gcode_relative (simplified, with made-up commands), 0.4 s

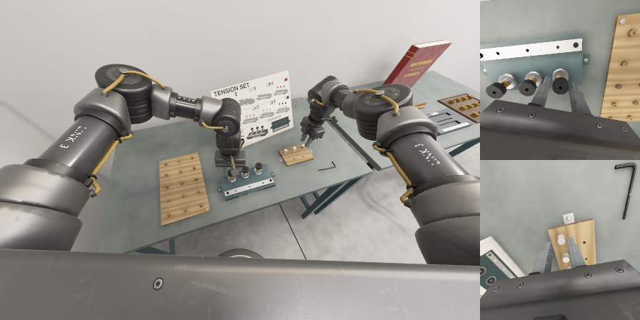R 677 -308 57, 0 0 -100, -94 -33 0, 29. L 473 48 79, 0 0 -100, -1 100 0, 37. Base. Camera 123 2 653, 59 2 -81, 3 -100 0

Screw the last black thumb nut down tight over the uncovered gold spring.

T2 G91 G1 X0.4 Y0.4 Z0.0 A-0.2 B-0.2 C50.8 S36.8
